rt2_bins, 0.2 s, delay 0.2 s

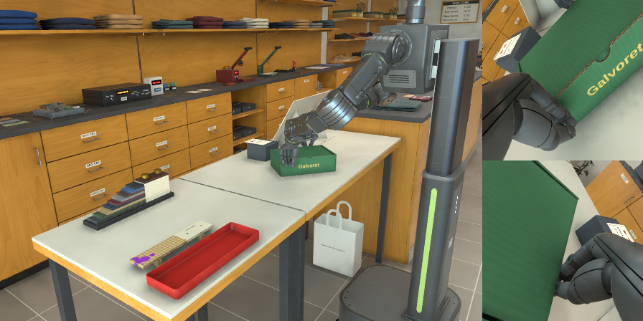R 471 17 865, 1 0 -100, 73 68 0, 0, tips 12 36 105, 18 44 106, 3 42 105, -11 43 102, -23 43 92. L 403 255 865, -1 1 -100, -76 65 2, 0, tips 12 -33 104, 18 -41 105, 3 -40 104, -10 -42 102, -23 -44 92. Base. Camera -438 1532 1372, 63 -72 -31, -76 -65 -3

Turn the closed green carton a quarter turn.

0 115 131 128 128 129 146 255 128 130 127 127 126 127 128 128 128 128 128 128 128 128 128 138 136 128 128 128 136 255 128 128 128 128 129 128 128 128 128 128 128 128 128 128 128 128 128 128
